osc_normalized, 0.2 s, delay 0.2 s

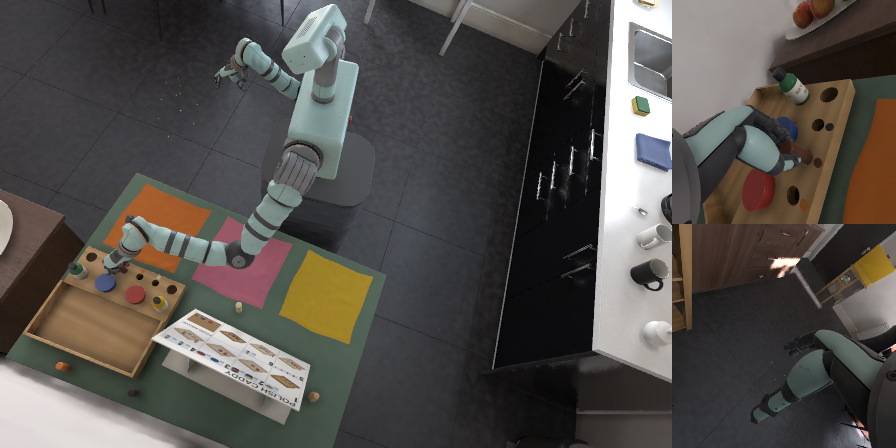R 379 -252 921, -16 0 -99, 99 0 -16, 81, tips 13 -10 103, 18 89 104, 3 90 105. L 508 519 879, 2 -1 -100, -66 -75 -1, 13, tips 14 -24 104, 18 -50 105, 3 -49 105. Base. Camera 4 854 2214, -9 -44 -89, -97 -17 19

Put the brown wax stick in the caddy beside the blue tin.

[0.000, 0.000, 0.000, 0.000, 0.000, 0.000, -1.00, 0.000, 0.000, 0.000, 0.000, 0.000, 0.000, 0.000, 0.000, 0.000, 0.000, -0.001, -0.002, 0.000, 0.000, 0.000, 0.47, -0.001, 0.018, 0.000, -0.001, -0.019, 0.001, -0.001, -0.027, 0.001, 0.000, 0.000, 0.000]
